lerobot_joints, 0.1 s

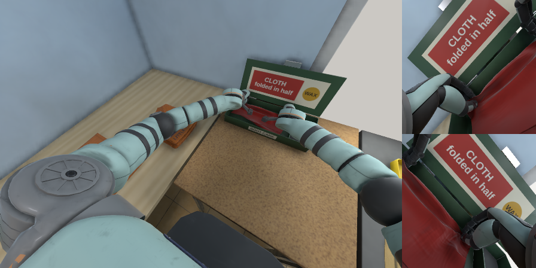R joints 76 14 -69 49 27 -58 95, 712 -12 26, 34 -1 -94, 94 -2 34, 0, tips 13 35 103, 18 46 104, 4 46 104. L joints 59 32 -45 66 27 -51 66, 720 176 33, 34 -1 -94, -94 2 -34, 0, tips 13 -33 103, 18 -45 104, 3 -46 104. Torso joints 214. Base. Camera 146 43 547, 48 36 -80, 51 -86 -8
{"right_j1.pos": 75.6, "right_j2.pos": 13.9, "right_j3.pos": -69.4, "right_j4.pos": 48.6, "right_j5.pos": 27.3, "right_j6.pos": -58.3, "right_j7.pos": 94.5, "right_grip.pos": 0, "right_thumb_x.pos": 13.1, "right_thumb_y.pos": 35.1, "right_thumb_z.pos": 102.5, "right_index_x.pos": 17.7, "right_index_y.pos": 45.7, "right_index_z.pos": 104.1, "right_middle_x.pos": 3.9, "right_middle_y.pos": 46.3, "right_middle_z.pos": 104.2, "left_j1.pos": 58.6, "left_j2.pos": 32.2, "left_j3.pos": -45.2, "left_j4.pos": 65.5, "left_j5.pos": 26.9, "left_j6.pos": -50.7, "left_j7.pos": 66.0, "left_grip.pos": 0, "left_thumb_x.pos": 13.5, "left_thumb_y.pos": -33.0, "left_thumb_z.pos": 103.0, "left_index_x.pos": 17.9, "left_index_y.pos": -45.4, "left_index_z.pos": 104.5, "left_middle_x.pos": 3.3, "left_middle_y.pos": -46.5, "left_middle_z.pos": 104.2, "t1.pos": 213.9, "forward.pos": 0.0, "left.pos": 0.0, "turn_left.pos": 0.0}

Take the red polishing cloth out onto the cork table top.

{"right_j1.pos": 75.6, "right_j2.pos": 14.1, "right_j3.pos": -69.2, "right_j4.pos": 49.1, "right_j5.pos": 27.6, "right_j6.pos": -58.7, "right_j7.pos": 94.4, "right_grip.pos": 0, "right_thumb_x.pos": 13.9, "right_thumb_y.pos": 39.9, "right_thumb_z.pos": 100.7, "right_index_x.pos": 17.8, "right_index_y.pos": 42.1, "right_index_z.pos": 102.6, "right_middle_x.pos": 3.1, "right_middle_y.pos": 45.8, "right_middle_z.pos": 103.2, "left_j1.pos": 58.8, "left_j2.pos": 32.3, "left_j3.pos": -45.2, "left_j4.pos": 65.6, "left_j5.pos": 27.2, "left_j6.pos": -51.0, "left_j7.pos": 65.9, "left_grip.pos": 0, "left_thumb_x.pos": 13.8, "left_thumb_y.pos": -38.9, "left_thumb_z.pos": 101.1, "left_index_x.pos": 17.4, "left_index_y.pos": -40.0, "left_index_z.pos": 102.4, "left_middle_x.pos": 3.4, "left_middle_y.pos": -45.3, "left_middle_z.pos": 103.6, "t1.pos": 213.9, "forward.pos": 0.0, "left.pos": 0.0, "turn_left.pos": 0.0}
